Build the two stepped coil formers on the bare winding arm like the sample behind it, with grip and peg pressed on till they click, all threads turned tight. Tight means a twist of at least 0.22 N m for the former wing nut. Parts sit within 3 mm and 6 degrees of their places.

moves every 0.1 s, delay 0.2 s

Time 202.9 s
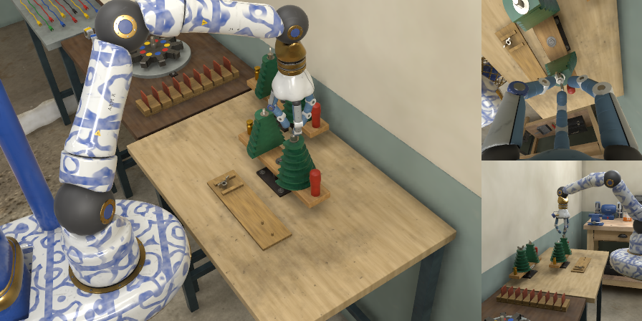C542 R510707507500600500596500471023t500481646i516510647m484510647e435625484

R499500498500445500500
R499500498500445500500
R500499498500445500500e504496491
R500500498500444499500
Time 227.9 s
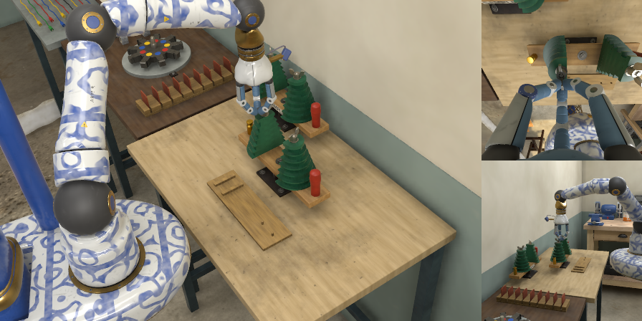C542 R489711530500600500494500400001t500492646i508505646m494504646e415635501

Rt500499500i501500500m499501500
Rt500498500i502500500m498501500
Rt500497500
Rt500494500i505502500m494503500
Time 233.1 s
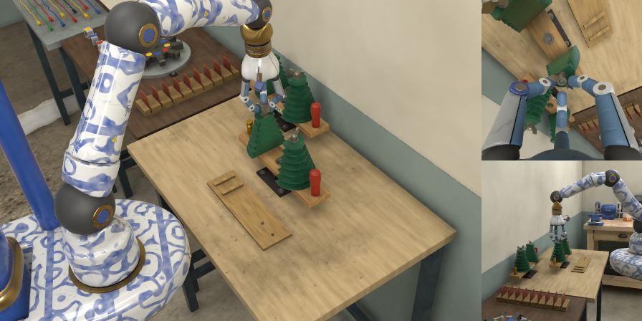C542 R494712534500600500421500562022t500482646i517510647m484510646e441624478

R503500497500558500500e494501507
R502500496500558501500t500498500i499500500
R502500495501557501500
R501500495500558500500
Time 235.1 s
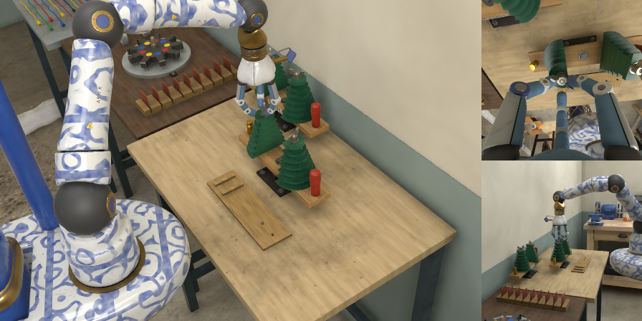C542 R491712531500600500483500402023t500481647i517510647m484510646e420631497

hold
hold
R500491500500495500500
R500483500500490500500
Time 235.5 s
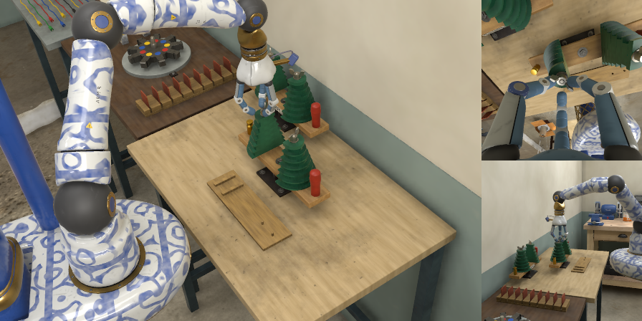C542 R491713532500600500473500404023t500481646i517509647m484510646e419632498

R500484500500481500500
R500492500500471500500i499500499
R502497500500459500500i501500500e506494493
R502499500500449500500
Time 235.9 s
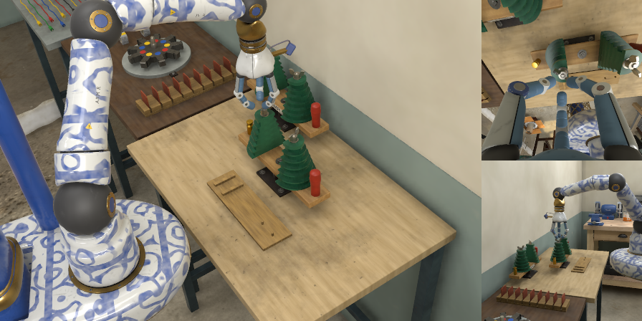C542 R491707532500600500494500400021t500481646i515509646m484510646e420630495

R502499501500445500500i502501501
R502499501500445500500
R501500501500445500500
R501500500500444500500
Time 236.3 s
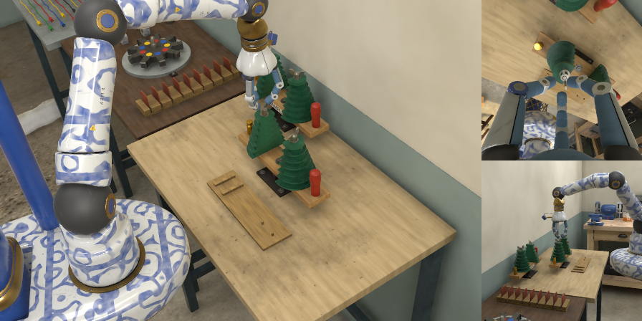C542 R492707532500600500564500423022t500481646i516509646m484510646e423627491

R501499500500445500500e508497493
R501499501500445500500
R501500501500444500500
R502500500500444500500
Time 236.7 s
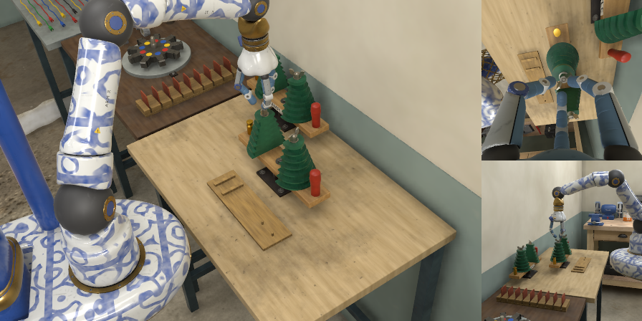C542 R492707532500600500600500496023t500481646i516510647m484510646e427625487

R502500500500445500500
R502500501500445500500
R502499501500445500500e507499495
R501499501500444500500
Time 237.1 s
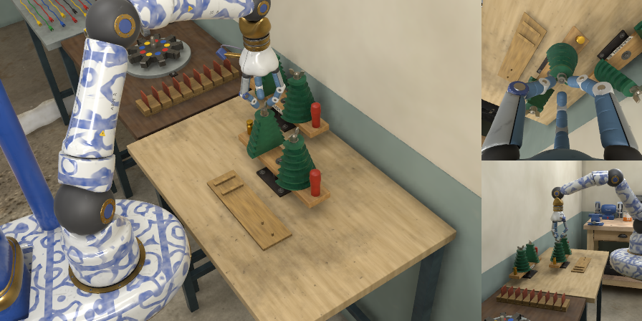C542 R493707532500600500562500578023t500481646i516510647m484510646e433623483

R501500501500445500500
R502500500500445499500
R502500500500444499500
R501500500500444500500
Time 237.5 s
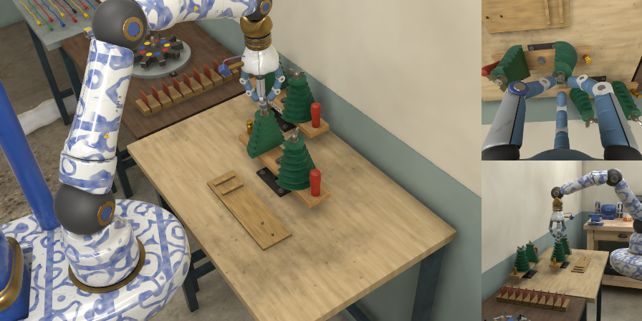C542 R494707533500600500494500600023t500481646i516510647m484510646e435623481

R501500501500445500500e506501496
R501500501500444500500
R501500501500444500500
R502499500500445499500
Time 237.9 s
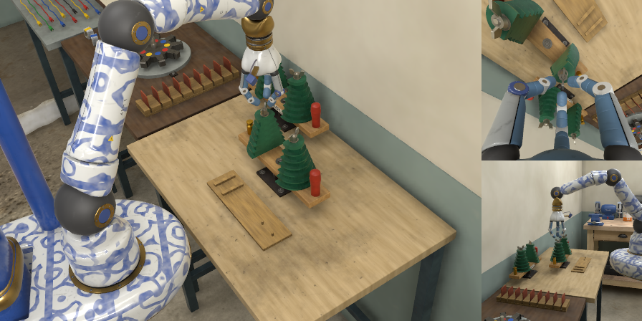C542 R494707533500600500422500562023t500481646i516510647m484510646e438623478

R502499500500445499500
R501500500500446500500
R501502500500455500500
R501505501500465500500e503501499
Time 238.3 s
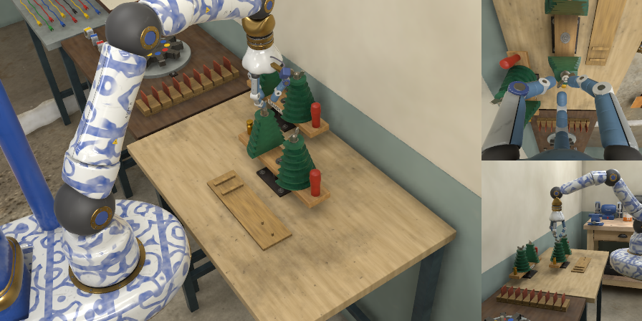C542 R495707533500600500401500483023t500481646i516510647m484510646e442623475

R500512501500478500500
R500517500
R501512498500511500500
R501503497500529500500
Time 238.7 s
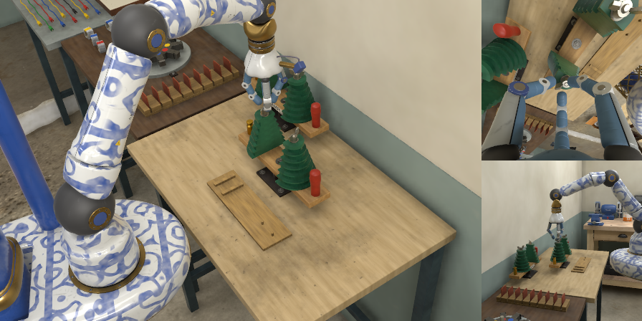C542 R495711534500600500418499443023t500481646i516510647m484510646e445624475

R501500497501543500500
R501500496500552500500
R500500495500556500500
R499500496500556500500
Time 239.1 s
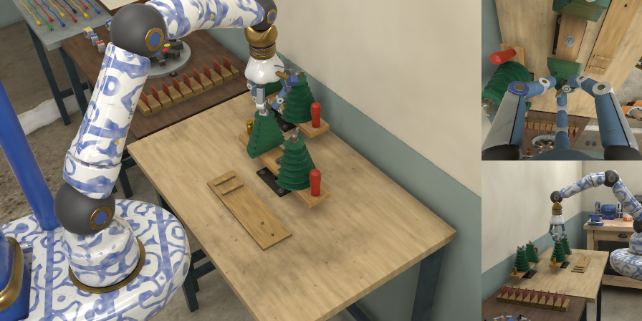C542 R496713532500600500401500487023t500481646i517509647m483511647e444624476

R498499496500556500500i499501500m501498500e488499507
R497500497500556501500
R496500497500556501500m501497500
R497500497500557500500i498502500
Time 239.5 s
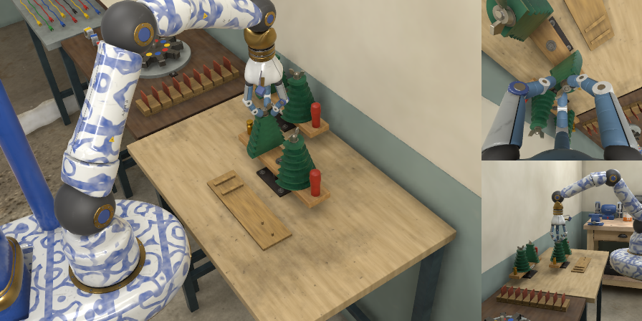C542 R495713531500600500432500573023t500481646i517508647m483510647e439623478

R496500498500556500500
R495500500500556501500i498502500m501497499
R496500500500556501500e489502510
R496500501500556500500m502498499
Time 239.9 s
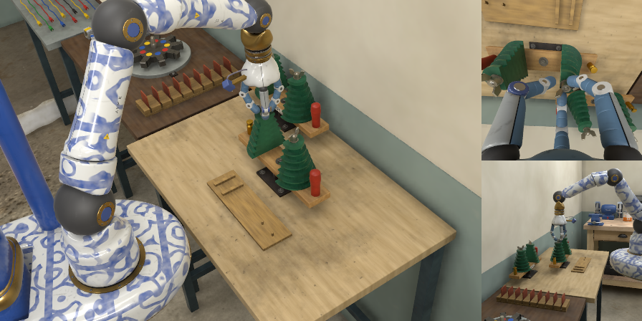C542 R493713530500600500499500600023t500481646i517509647m483510647e435623480

R496500502500556500500
R497500503500556501500i499502500
R498500504500556501500
R498500504500556500500
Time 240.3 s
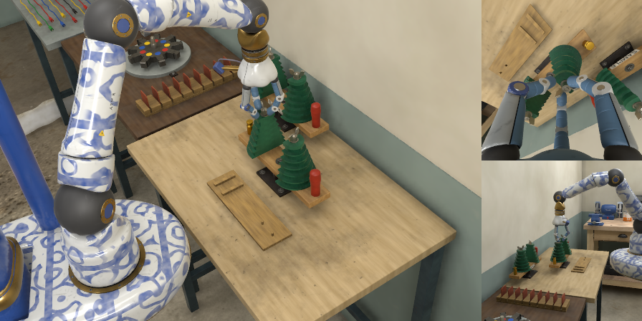C542 R491713531500600500574500567022t500481646i516509647m483509647e431624483

R499500504500556500500m502498499e489507513
R500500504500556500500e489508514
R501500504500556500500e491508513
R502500504500556500500e492509513
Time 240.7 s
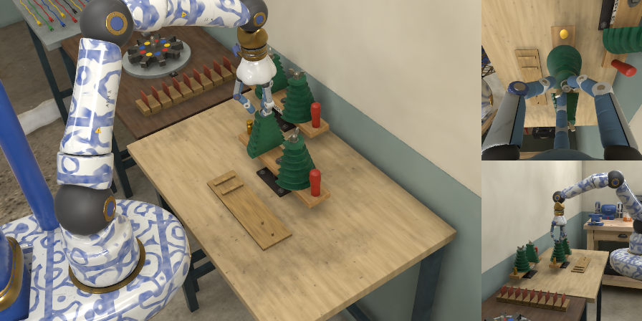C542 R491713533500600500598500479022t500481646i517510647m484509647e426627490

R502500503500556500500i499502499e492510513
R503500503500555500500m501499499
R504500502500556500500
R504500501500555500500
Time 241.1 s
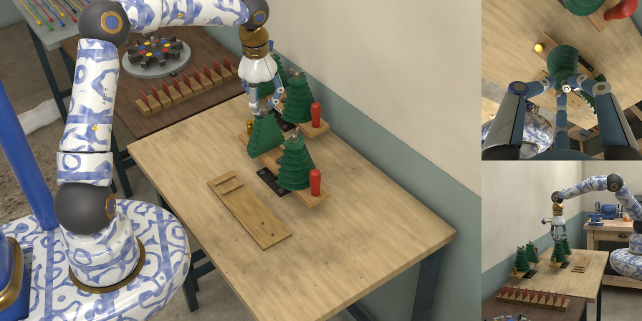C542 R492713534500600500558500419022t500481646i517510647m484509647e424630494

R503500500501548500500
R503500500501539499500e494509510
R502500500500523500500
hold
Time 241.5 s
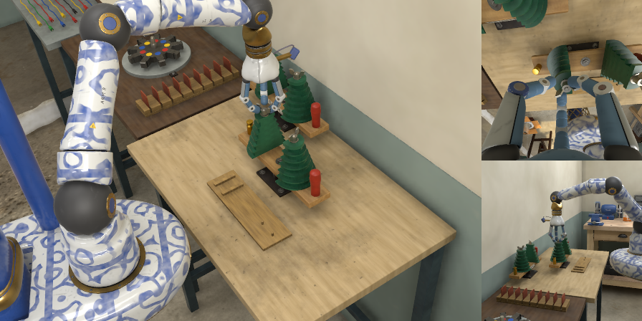C542 R494713534500600500480500402022t500481646i517510646m484509646e422635500

R500500499500501500500i498501500
hold
R500498500i498501501
R500491500500496500500
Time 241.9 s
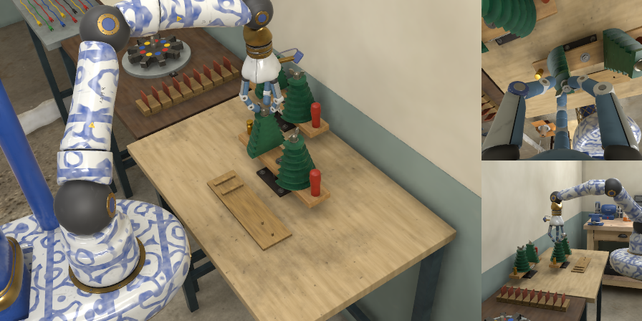C542 R494713534500600500473500404022t500481646i517510646m484509646e421636501

R500483499500490500500
R500485499500481500500i498500500
R500492499500471500500
R500497499500459500500i501499500m499501501
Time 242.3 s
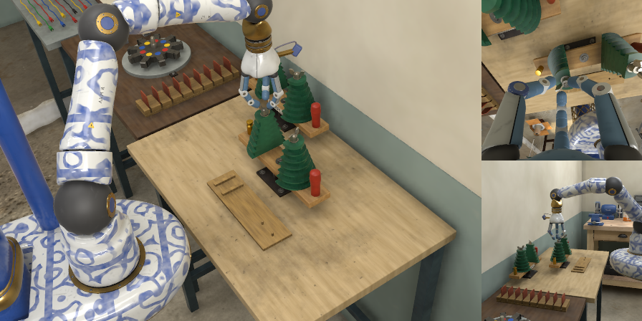C542 R494708534500600500483500401022t500481646i515511647m484509646e422634500

R500499498500449500500
R500499498500445500500
R500499499500445500500e506493491
R500500498500445500500
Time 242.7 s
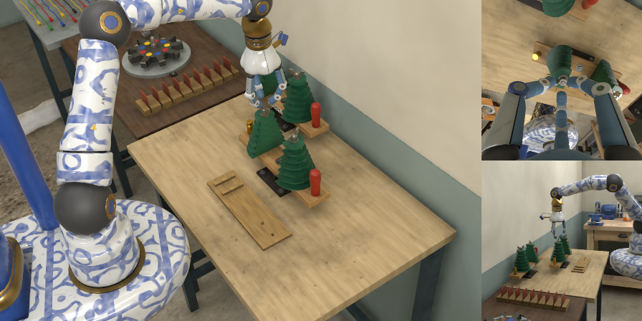C542 R494707534500600500547500412022t500481646i516510647m484509647e424630495

R500500498500444499500
R500499498500444499500
R500499498500444500500
R500500498499445500500
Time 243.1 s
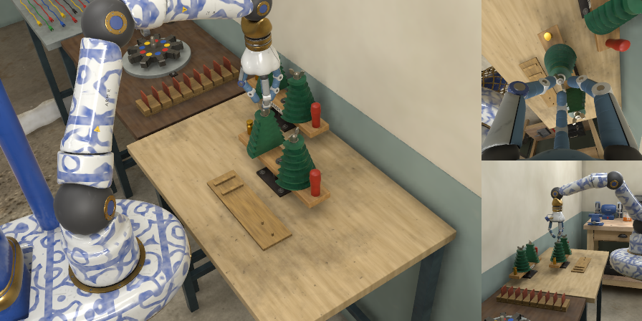C542 R494707533500600500597500476022t500481646i516510647m483509647e427627490

R500500498499445500500e507497493
R500500498500444500500
R500499498500445500500
R500499498500445500500
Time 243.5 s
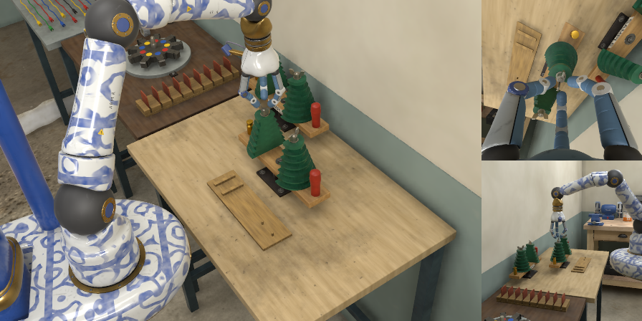C542 R494707532500600500583500556022t500481646i516510647m483509647e430625486

R500500499500444500500
R500500499500444500500e506498494
R500500498500444500500
R500500498500445500500
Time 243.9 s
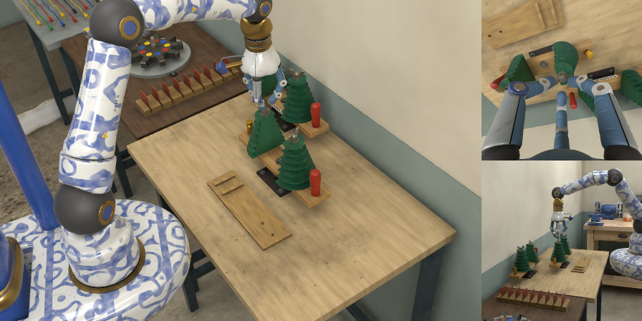C542 R494707532500600500504500600022t500481646i516510647m483509647e434623481

R500499498500445500500
R500499498500444499500
R500500498500445499500
R500500499500445500500e505499495
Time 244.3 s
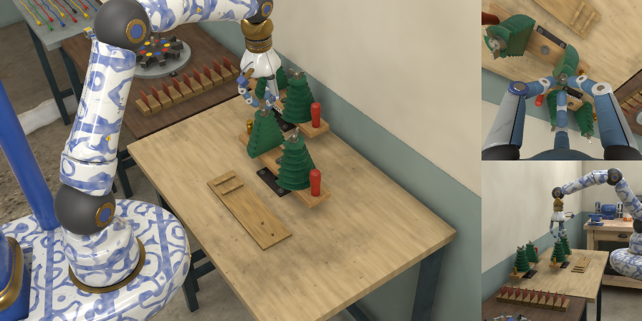C542 R493707531500600500436500577022t500481646i516510647m483509647e437622478

R500500499500445500500
R499500498500444499500
R500500498500446499500
R500501498500454500500
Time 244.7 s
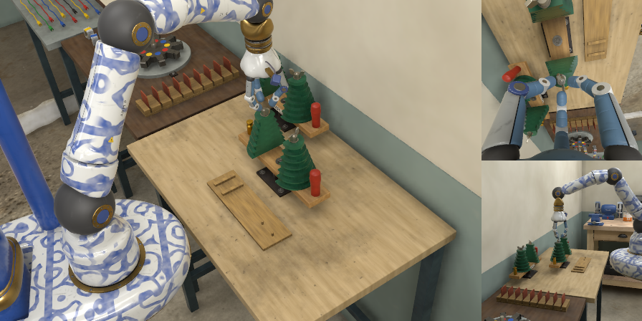C542 R493707530500600500400500505022t500481646i516510647m483509647e439622475

R500504499500465500500
R500511499500479500500
R500517500
R499513500500511500500
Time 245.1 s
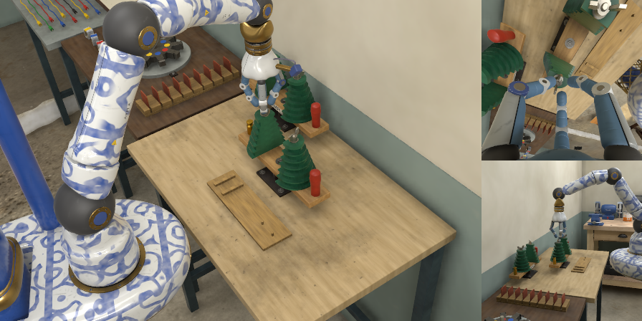C542 R493709530500600500416500446022t500481646i516510647m483509647e442621472

R497504500500529500500e492500505
R496499500500543500500e489499506
R496500501500552500500e490499507
R497500502500556500500e491500507
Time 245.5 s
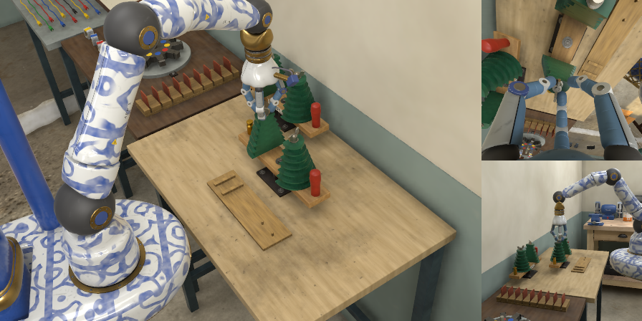C542 R493713530500600500405500468022t500481646i516510647m483509647e442622474

R496500503500556500500
R497500504500556500500t500501501
R498500504500556501500m499498500
R499500504500556501500
